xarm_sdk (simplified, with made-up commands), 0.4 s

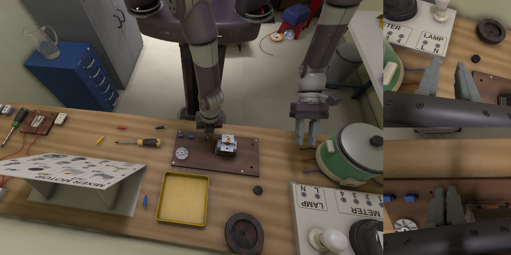R 366 77 51, 0 -1 -100, -17 99 -1, 8. L 427 392 176, 78 8 -63, 9 -100 0, 29. Base. Camera 739 89 738, -49 -10 -87, -14 99 -4
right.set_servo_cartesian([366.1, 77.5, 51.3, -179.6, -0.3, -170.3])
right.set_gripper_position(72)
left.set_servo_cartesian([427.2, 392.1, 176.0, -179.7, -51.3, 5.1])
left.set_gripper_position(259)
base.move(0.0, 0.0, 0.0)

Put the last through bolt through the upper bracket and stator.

right.set_servo_cartesian([366.1, 78.5, 75.8, -179.8, -0.2, -170.8])
right.set_gripper_position(0)
left.set_servo_cartesian([427.4, 392.1, 175.9, -179.7, -51.3, 5.1])
